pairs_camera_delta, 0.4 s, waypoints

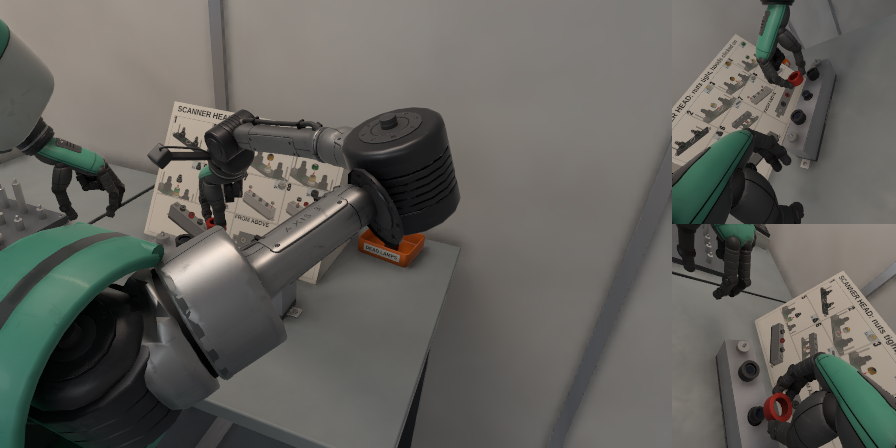R -211 -4 883, -4 87 50, -41 -47 78, 24, tips 14 25 124, 25 64 126, 6 64 125, -10 42 56, -22 42 51. L -433 -24 884, -5 87 50, -92 16 -36, 45, tips 15 -17 124, 24 -77 125, 6 -77 125, -10 -40 66, -22 -39 59. Base. Camera 598, 5 -87 -50

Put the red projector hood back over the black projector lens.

R: position x=-3 y=+27 z=+16 grip=-15 thumb thumb_x=+5 thumb_y=+36 thumb_z=-14 index index_x=-5 index_y=-21 index_z=-8 middle middle_x=-1 middle_y=-16 middle_z=-7 ring ring_x=+0 ring_y=+0 ring_z=+0 little little_x=+0 little_y=+0 little_z=+0 | L: position x=+0 y=+0 z=+0 grip=-1 thumb thumb_x=+0 thumb_y=+1 thumb_z=+0 index index_x=+0 index_y=+0 index_z=+0 middle middle_x=+0 middle_y=+0 middle_z=+0 ring ring_x=+0 ring_y=+0 ring_z=+0 little little_x=+0 little_y=+0 little_z=-1 | base forward=+0 left=+0 turn_left=+0.0
